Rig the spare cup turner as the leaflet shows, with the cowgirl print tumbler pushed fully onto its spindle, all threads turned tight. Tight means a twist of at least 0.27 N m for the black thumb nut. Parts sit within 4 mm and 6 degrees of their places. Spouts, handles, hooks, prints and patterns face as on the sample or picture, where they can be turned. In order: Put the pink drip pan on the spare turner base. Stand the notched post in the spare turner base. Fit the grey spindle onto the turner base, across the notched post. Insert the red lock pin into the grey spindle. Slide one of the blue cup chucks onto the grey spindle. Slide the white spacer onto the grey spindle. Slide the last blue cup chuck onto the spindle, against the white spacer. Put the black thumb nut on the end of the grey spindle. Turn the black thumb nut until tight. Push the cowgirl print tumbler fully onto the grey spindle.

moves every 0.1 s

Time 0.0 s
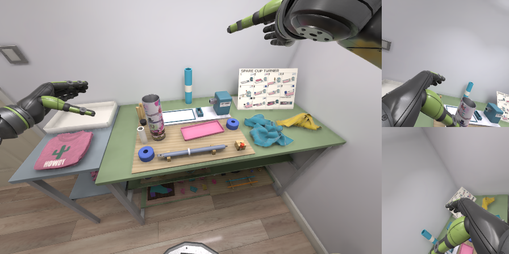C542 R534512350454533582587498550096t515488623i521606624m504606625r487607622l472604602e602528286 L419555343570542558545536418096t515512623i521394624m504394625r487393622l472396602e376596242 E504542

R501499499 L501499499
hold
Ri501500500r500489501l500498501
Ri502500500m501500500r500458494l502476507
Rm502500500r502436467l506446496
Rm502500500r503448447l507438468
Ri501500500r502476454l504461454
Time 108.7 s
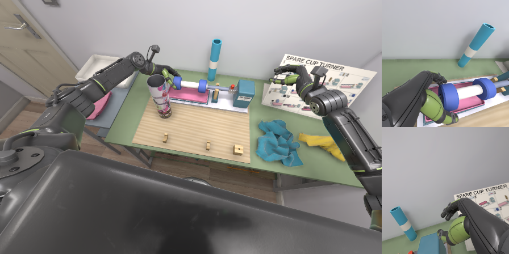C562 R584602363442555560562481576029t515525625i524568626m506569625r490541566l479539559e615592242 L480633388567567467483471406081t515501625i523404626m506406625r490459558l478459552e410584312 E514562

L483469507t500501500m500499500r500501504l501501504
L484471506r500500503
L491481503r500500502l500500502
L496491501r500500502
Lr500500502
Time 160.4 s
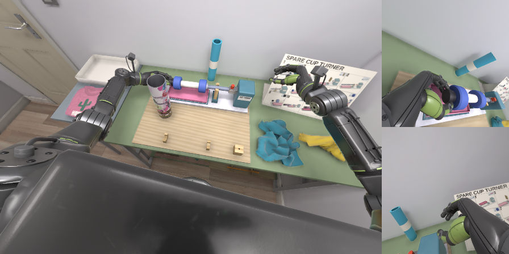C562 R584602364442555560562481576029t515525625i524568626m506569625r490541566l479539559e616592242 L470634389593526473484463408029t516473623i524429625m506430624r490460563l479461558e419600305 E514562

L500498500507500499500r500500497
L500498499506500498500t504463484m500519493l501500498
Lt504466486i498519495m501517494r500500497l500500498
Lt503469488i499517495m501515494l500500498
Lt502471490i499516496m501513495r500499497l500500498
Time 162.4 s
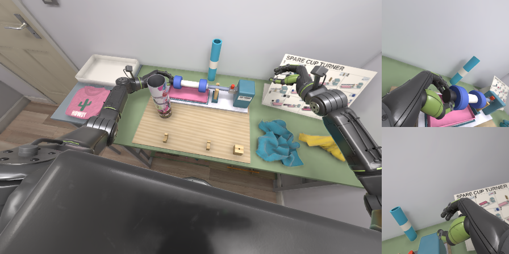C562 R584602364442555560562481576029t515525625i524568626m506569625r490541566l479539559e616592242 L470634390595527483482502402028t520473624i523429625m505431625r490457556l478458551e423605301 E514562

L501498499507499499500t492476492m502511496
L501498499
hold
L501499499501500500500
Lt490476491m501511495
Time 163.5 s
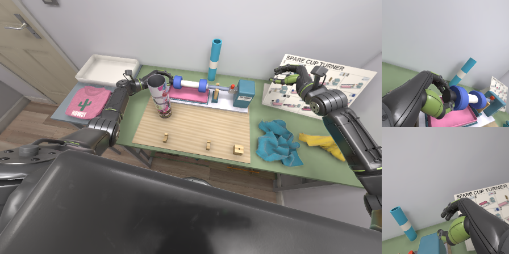C562 R584602364442555560562481576029t515525625i524568626m506569625r490541566l479539559e616592242 L470634390595527486482511402028t520473624i524429625m506431625r490457556l478458551e424606301 E514562

Lt487474491
hold
hold
Lt494486496i499508498m501507497
Lt499499500i500501500m500501500
Lt500502500i500498500m500498500
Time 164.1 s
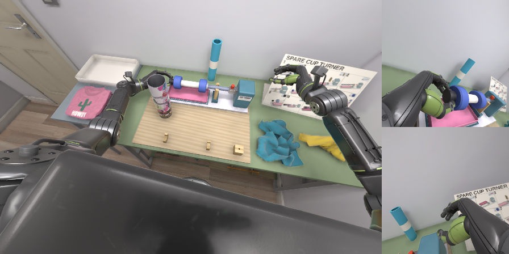C562 R584602364442555560562481576029t515525625i524568626m506569625r490541566l479539559e616592242 L470634390595527487482515403030t521475624i524429625m506430625r490457556l478458551e425606301 E514562

Lt499504500i500496500m500496500
Lt498509500i500491500m500492500r500501502l500501501
Lt496510500m500492500r500502504l501502503
Lt496507500i499497500m501495500r500503505l501502506
Lr500502506
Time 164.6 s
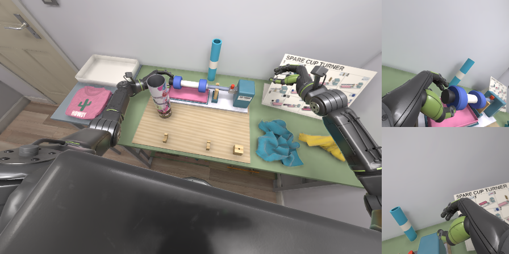C562 R584602363442555560562481576029t515525625i524568626m506569625r490541566l479539559e615592242 L470634390595527487482516403049t517485624i524421625m506421625r490459560l479460555e425607301 E514562

L497498500m500501500r500500504
L491496500t499500500m500501500r500500504l500500502
L486494501r500500502l500500502
L484494501r500500502
L488495500r500500502
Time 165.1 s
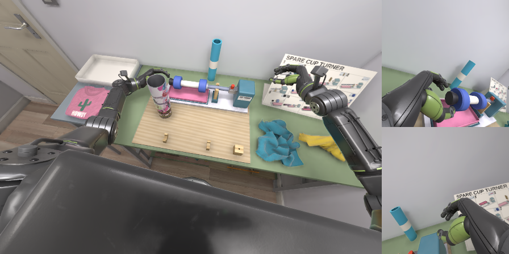C562 R584602363442555560562481576029t515525625i524568626m506569625r490541566l479539559e616592242 L465632391595527487482516403048t515485624i523422625m506422625r490460565l478460559e423605302 E514562

L494497500
hold
hold
Ll500501501
L498497498499499500500t500511500i500489500m500489500
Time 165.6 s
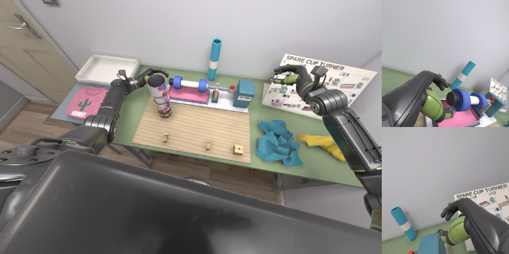C562 R584602363442555560562481576029t515525625i524568626m506569625r490541566l479539559e615592242 L464632391595527487482516403048t515485624i523422625m506422625r490460566l478461559e422604303 E514562

L494492497496496500500t500519500i500481500m500480500e487504488
L488488496492492500500i500482500m500482500
L483486493488490500500
L480487491487488501500
L478489490487488501500
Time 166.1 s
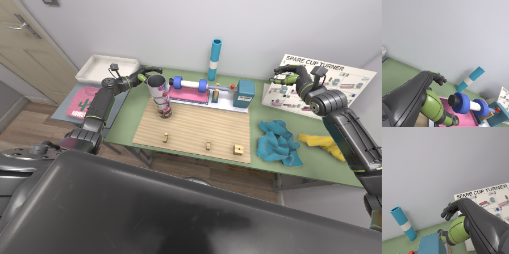C562 R584602363442555560562481576029t515525625i524568626m506569625r490541566l479539559e616592242 L456626389596527499499498400087t515504624i524402625m506402625r490460566l478461560e411607291 E514562

L478492489486488502500
L478494488486488502500
L479495487487488503500
L479495486487487503500
L479495486487487504500
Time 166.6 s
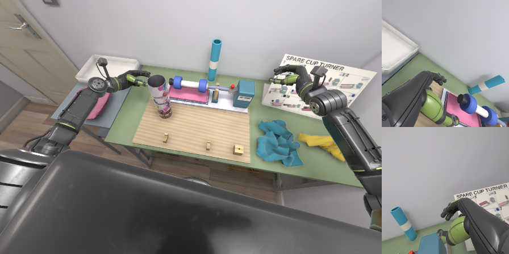C562 R584602364442555560562481576029t515525625i524568626m506569625r490541566l479539559e616592242 L444624383593534514523474406087t515504624i523402625m506402625r490460566l478461560e393600279 E514562

L480497485487488504500
L480497484488487505500
L482498483488487506500
L483498482489487506500
L484499481490487507500
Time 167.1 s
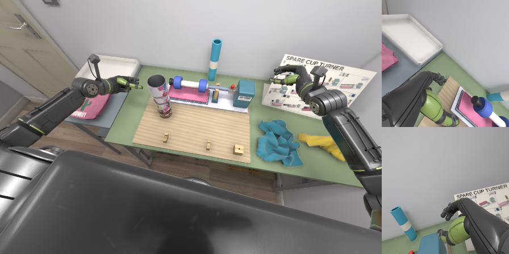C562 R584602364442555560562481576029t515525625i524568626m506569625r490541566l479539559e616592242 L434624375584548526548459422087t515504624i523402625m506402625r490460566l478461560e378583272 E514562

L486499480491486508500
L488499480492486509500
L491500478494485510500
L493500477497485510500
L497501476499485510500
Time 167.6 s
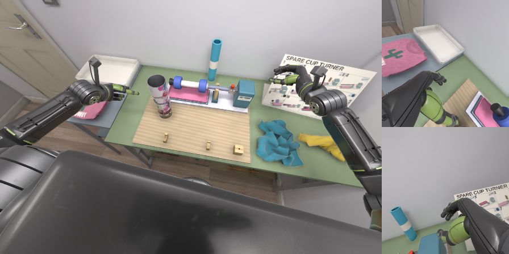C562 R584602364442555560562481576029t515525625i524568626m506569625r490541566l479539559e616592242 L427625364564565541573463443087t515504624i523402625m506402625r490460566l478461560e375580265 E514562

L501501476501485510500e507518488
L505501476504485510500e510523488
L509502476507486510500
L513502477509486509500
L516501479510486507500
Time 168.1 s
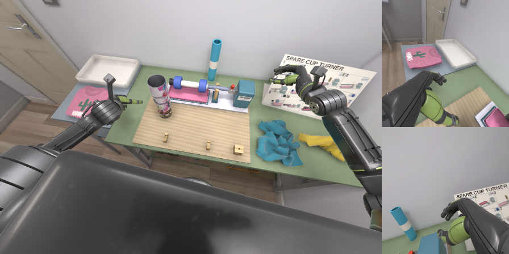C562 R584602364442555560562481576029t515525625i524568626m506569625r490541566l479539559e616592243 L430626354541569560590481460087t515504624i523402625m506402625r490460566l478461560e382594258 E514562

L519501480511487506500e529536491
L521501481512487506500e532535491
L524500482513488505500e536535491
L527501483514488504500e540533490
L529501484514488503500e543530491
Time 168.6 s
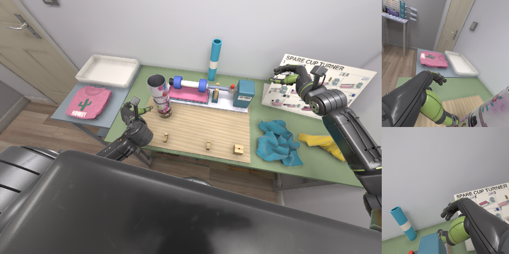C562 R584602364442555560562482576029t515525625i524568626m506569625r490541566l479539559e615592243 L442627344516553583598497483087t515504624i523402625m506402625r490460566l478461560e400613253 E514562

L532501486515488502500e551529487
L535501488514489502500e557527485
L539501491512491501500e558522488
L536500496508494500500
L528501502504497500500
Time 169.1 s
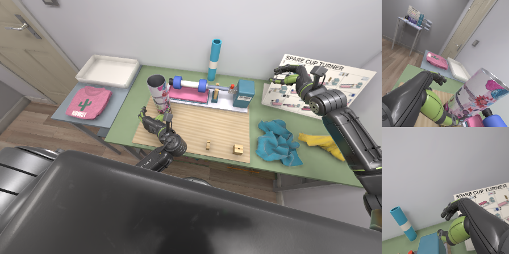C562 R584602364442555560562482576029t515525625i524568626m506569625r490541566l479539559e615592243 L461627340501536593600501499087t515504624i523402625m506402625r490460566l478461560e427625248 E514562

L516500504
L506500502
hold
hold
hold
hold
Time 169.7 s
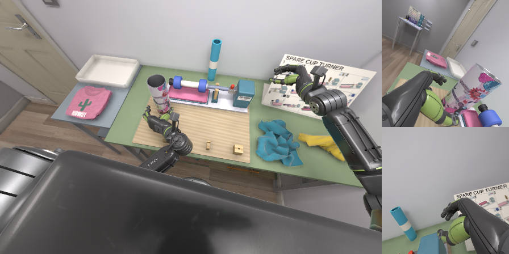C562 R584602364442555560562482576029t515525625i524568626m506569625r490541566l479539559e615592243 L464627341500535594600501499087t515504624i523402625m506402625r490460566l478461560e432627249 E514562

L499500500
L498500501
L497500500
hold
hold
hold
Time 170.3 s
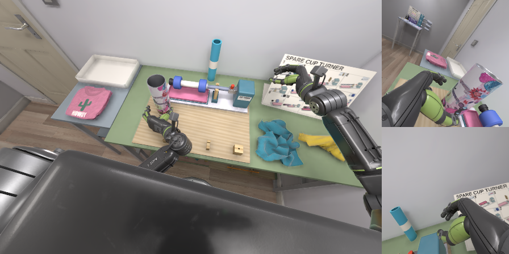C562 R584602364442555560562482576029t515525625i524568626m506569625r490541566l479539559e615592243 L463628341500535594600501499087t515504624i523402625m506402625r490460566l478461560e432626249 E514562

L499502507
L499505516
L499508522
L499509525
L499508522
